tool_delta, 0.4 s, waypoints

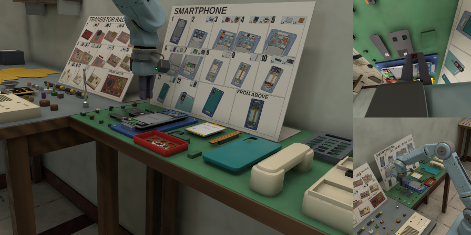R -77 165 775, 1 100 0, 69 0 73, 11. Camera 222, 1 28 96, 100 -4 0

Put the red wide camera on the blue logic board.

R435504507500500501497
